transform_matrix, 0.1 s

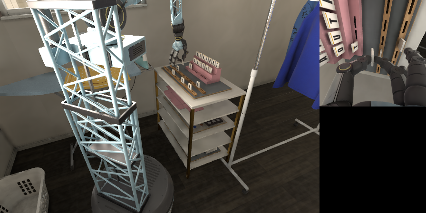R 848 -65 138, 21 -7 -98, -72 66 -20, 1, tips 0 -14 175, 30 95 177, 0 10 178, -30 94 176. Base. Camera -605 -570 709, 73 37 -57, 42 -90 -4
matrix: -0.662 -0.719 0.209 0.848 -0.744 0.665 -0.070 -0.065 -0.088 -0.201 -0.976 0.138; gripper: 0.001; thumb: 0.000 -0.014 0.175; index: 0.030 0.095 0.177; middle: 0.000 0.010 0.178; ring: -0.030 0.094 0.176
base: 0.000 0.000 0.000

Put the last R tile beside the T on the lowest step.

matrix: -0.649 -0.709 0.278 0.853 -0.752 0.653 -0.088 -0.116 -0.119 -0.266 -0.957 0.124; gripper: 0.000; thumb: 0.000 -0.008 0.173; index: 0.030 0.094 0.177; middle: 0.000 0.000 0.174
